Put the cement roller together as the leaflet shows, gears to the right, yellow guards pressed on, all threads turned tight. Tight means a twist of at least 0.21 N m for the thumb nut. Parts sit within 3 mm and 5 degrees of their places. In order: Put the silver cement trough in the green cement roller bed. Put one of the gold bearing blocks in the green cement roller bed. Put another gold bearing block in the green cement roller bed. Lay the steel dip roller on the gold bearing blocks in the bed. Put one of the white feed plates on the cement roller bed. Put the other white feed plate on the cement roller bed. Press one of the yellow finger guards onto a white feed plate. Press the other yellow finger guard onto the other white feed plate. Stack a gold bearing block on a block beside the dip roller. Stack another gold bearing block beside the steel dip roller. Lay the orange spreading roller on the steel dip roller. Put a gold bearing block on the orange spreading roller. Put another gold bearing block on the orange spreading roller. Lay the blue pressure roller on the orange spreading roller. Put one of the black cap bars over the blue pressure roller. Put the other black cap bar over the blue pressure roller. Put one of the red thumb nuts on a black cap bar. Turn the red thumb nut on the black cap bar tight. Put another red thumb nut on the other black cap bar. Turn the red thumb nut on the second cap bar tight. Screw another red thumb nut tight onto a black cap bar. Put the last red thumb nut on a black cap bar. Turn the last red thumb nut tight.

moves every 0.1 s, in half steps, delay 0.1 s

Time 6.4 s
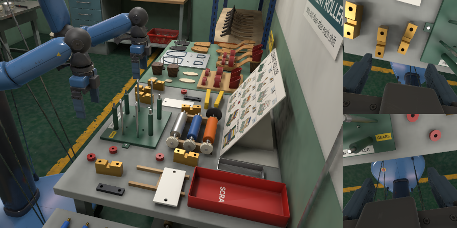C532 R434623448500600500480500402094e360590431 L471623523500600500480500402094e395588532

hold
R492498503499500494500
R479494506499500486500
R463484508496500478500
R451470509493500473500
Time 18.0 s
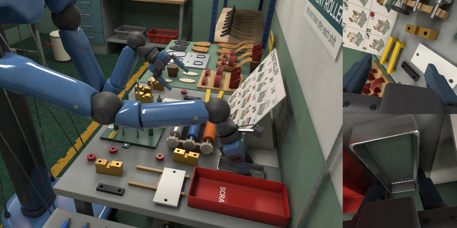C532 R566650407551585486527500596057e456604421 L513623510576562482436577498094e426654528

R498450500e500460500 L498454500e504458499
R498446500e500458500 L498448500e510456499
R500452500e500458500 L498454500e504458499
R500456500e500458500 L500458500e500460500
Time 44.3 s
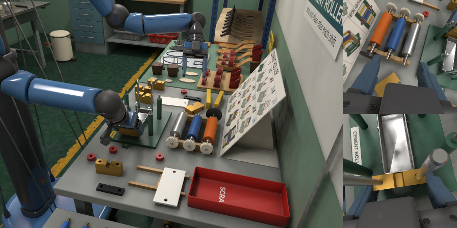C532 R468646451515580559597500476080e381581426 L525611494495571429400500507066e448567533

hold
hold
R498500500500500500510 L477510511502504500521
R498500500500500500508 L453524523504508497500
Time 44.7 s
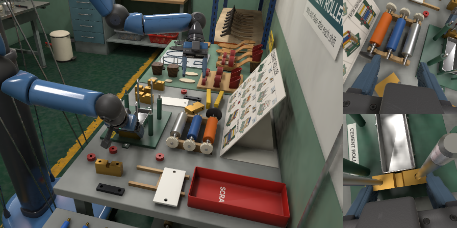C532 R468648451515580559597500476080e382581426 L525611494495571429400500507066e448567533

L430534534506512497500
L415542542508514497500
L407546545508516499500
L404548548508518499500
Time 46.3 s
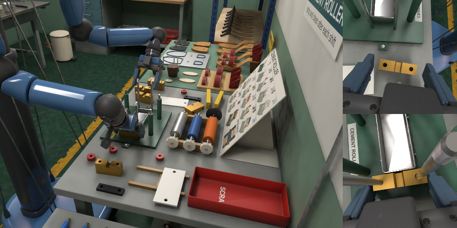C532 R468648451515580559597500476088e382581426 L475636518478580444407500537087e410581535

R496482486 L498532500
R494464475 L498564500500502500500
R495462477 L498566500
R496468484 L500554500500500500479
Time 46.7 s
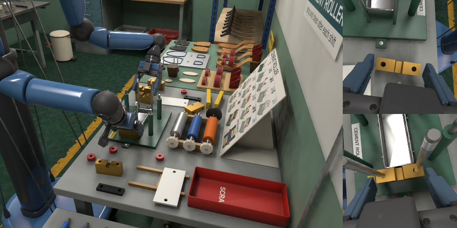C532 R467642447515580559597500476088e380581426 L475647518477580444407500538087e412581535

R497462492 L500530502
R500452498
R500436500
R500422500
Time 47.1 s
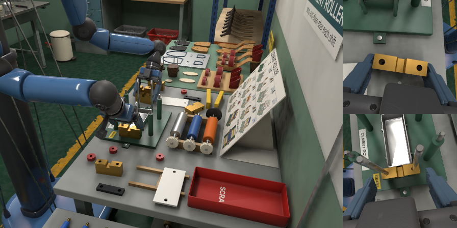C532 R467633446515580558597500476088e379581426 L475651518477580444407500538080e413580535

R498428500
R500444502
R504460501498500500500
R510468501496500501461 L500494498
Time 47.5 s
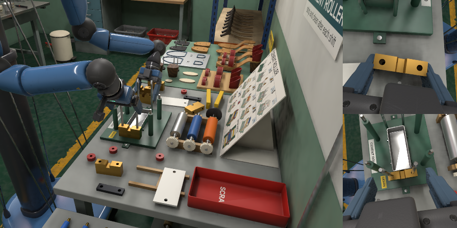C532 R467619446515580558597500476088e379581426 L475651518477580444407500537080e413580535

R519470503494500501500 L501474496
R529468508488500500500 L503446492500498498500
R547470518480502501500 L507420481499494496500
R564476525476504499500 L510400468497492496500
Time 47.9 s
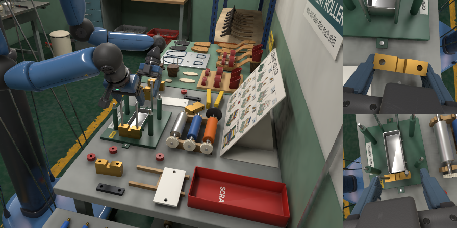C532 R474612448515586549597497475055e388581426 L476641516480580444406501535080e410581534

R575496532470504500500 L512394458495490495500
R580518535467502498500 L513398452495490495500
R584538535465502497500 L511404448497490496500
R588556534463504497500 L509412446498490498500
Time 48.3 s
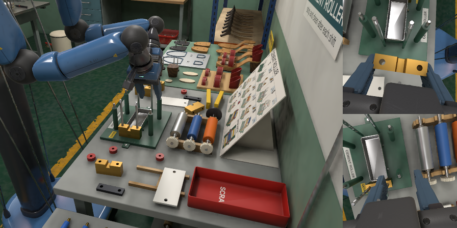C532 R491615456516595527596490475049e404576431 L478618505488580442404506528080e407581533

R581562531465504497500 L503436447498494502500
R573560528467504497500 L497458450499496506500
R560552522473502496500 L494478456499498508500
R547542518479502497500 L493492463501500506500
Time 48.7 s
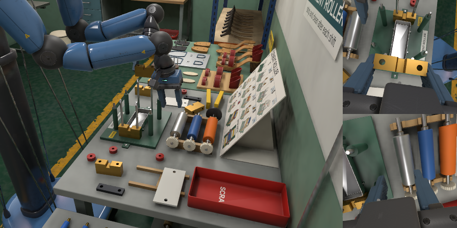C532 R508628463519598502595482476049e420568440 L478609494487580441403502524080e408581532

R532532512486502498500 L495498478501500504500
R519520507492500497500 L497496494
R508508503
hold
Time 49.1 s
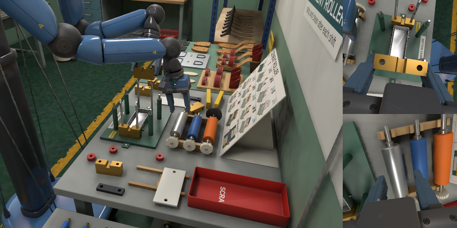C532 R513633465520598495595479477049e426563444 L478609491485580442403500524080e409581531

hold
R498500498
hold
hold
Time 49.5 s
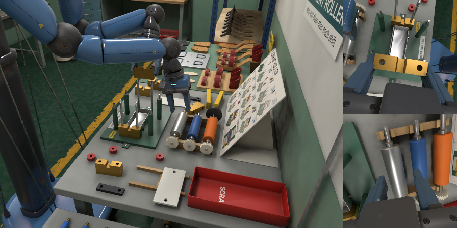C532 R513633465520598495595479477049e426563444 L478609491485580442403500524080e409581531

hold
R500500498
hold
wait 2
L500506500
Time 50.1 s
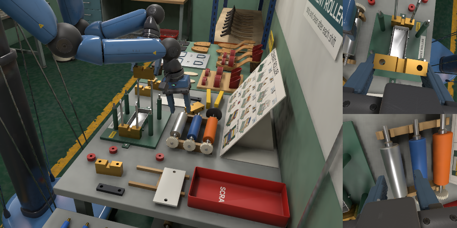C532 R513633465520598495595479477049e426563444 L478609491485580442403500524080e409581531

L500514502
L498516502
L498514500
L498508500
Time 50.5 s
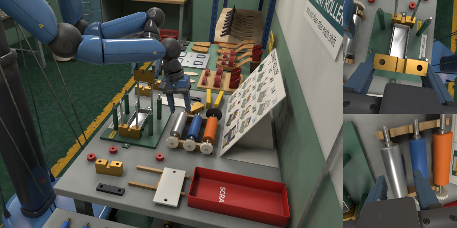C532 R513633465520598495595479477049e426563444 L478612491485580442403500524080e408581531

hold
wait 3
L500498500
L500502500
L500504498
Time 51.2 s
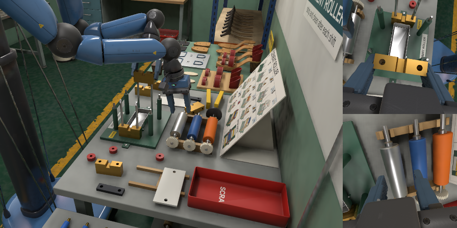C532 R513633465520598495595479477049e426563444 L478613491485580442403500524080e408581531

L499502496
L502500500
L505500503
L501500504
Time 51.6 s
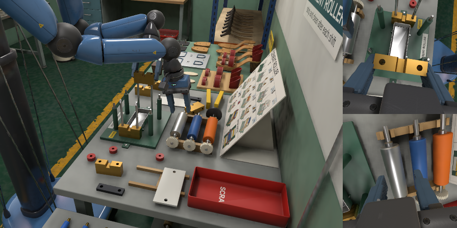C532 R513633465520598495595479477049e426563444 L478614492485580442403500524080e408581531

L494498503
L496498499
L499498494
L499500496
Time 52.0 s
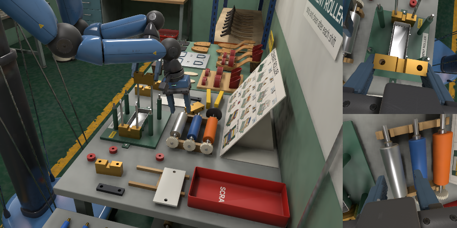C532 R513633465520598495595479477049e426563444 L478615491485580442403500524080e408581531

L500502500
hold
hold
hold
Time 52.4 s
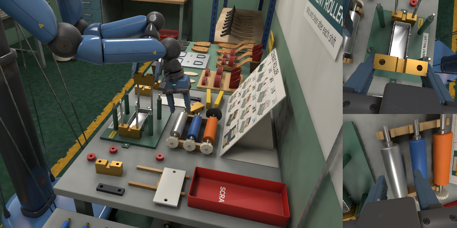C532 R513633465520598495595479477049e426563444 L478615491485580442403500524080e408581531

hold
L498516500
L498538500
L500554500
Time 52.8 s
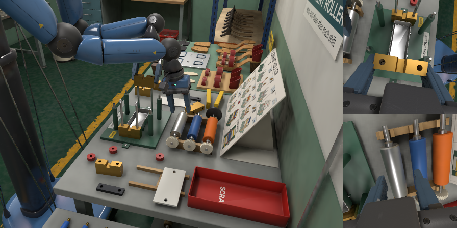C532 R513633465520598495595479477049e426563444 L478619491485580442403500524080e408581531

L500566500
L500574500
L500576500
L498568502
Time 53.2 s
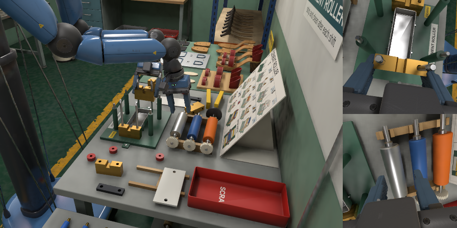C532 R513633465520598495595479477049e426563444 L478637491485580441403500525080e407581532

L498558502
L500544500
L500530500
L500512500
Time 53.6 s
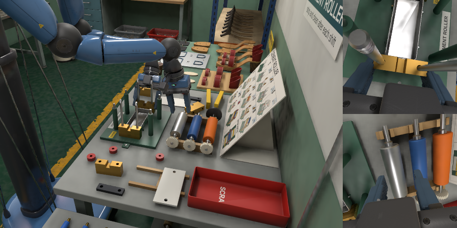C532 R513633465520598495595479477049e426563444 L478648491485580442403500524080e409581531

hold
L498498500
hold
R500502500 L498500500500500500510
R500520500 L500500500500500500508
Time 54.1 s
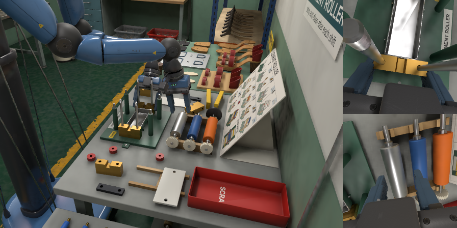C532 R513633465520598495595479477049e426563444 L478648491485580442403500524080e409581531

R498540500500498500500
R498550500
R500552500
R502542500
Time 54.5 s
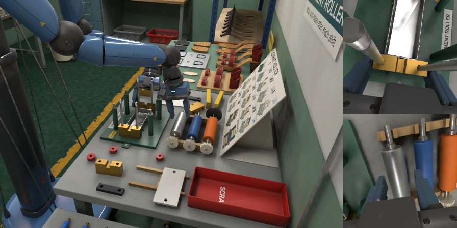C532 R513642465520598495595479477049e429560445 L478648491485580442403500524088e409581531

R500530500500500500477
R498514500
hold
hold
